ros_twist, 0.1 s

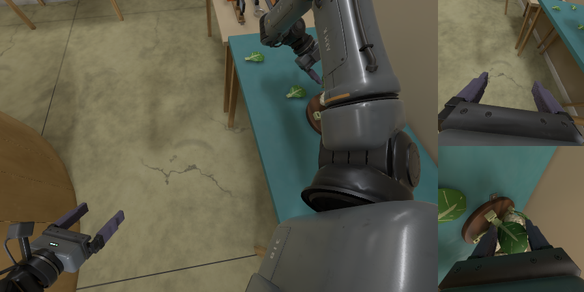R 104 -707 106, -85 -5 -52, -32 -75 58, 60. L 463 69 125, 20 -72 -66, -94 -33 7, 94. Base. Camera 190 -52 607, 21 -36 -91, -87 -50 0

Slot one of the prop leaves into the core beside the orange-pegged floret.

right_twist: {linear: {x: -0.023, y: 0.026, z: -0.020}, angular: {x: -0.01, y: 0.03, z: 0.02}}
right_gripper: {position: 0.059}
left_twist: {linear: {x: 0.000, y: 0.000, z: 0.000}, angular: {x: 0.00, y: 0.00, z: 0.00}}
left_gripper: {position: 0.094}
cmd_vel: {linear: {x: 0.000, y: 0.000}, angular: {z: 0.00}}
